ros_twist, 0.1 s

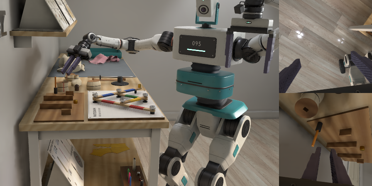R 478 -581 123, 76 14 -63, -26 96 -10, 24. L 426 370 273, 0 0 -100, 0 -100 0, 128. Base. Camera 1542 821 452, -74 -62 -24, -65 76 3

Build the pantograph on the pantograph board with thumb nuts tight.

right_twist: {linear: {x: 0.008, y: -0.087, z: -0.037}, angular: {x: 0.28, y: -0.08, z: -0.21}}
right_gripper: {position: 0.024}
left_twist: {linear: {x: 0.000, y: 0.000, z: 0.000}, angular: {x: 0.00, y: 0.00, z: 0.00}}
left_gripper: {position: 0.128}
cmd_vel: {linear: {x: 0.000, y: 0.000}, angular: {z: 0.00}}
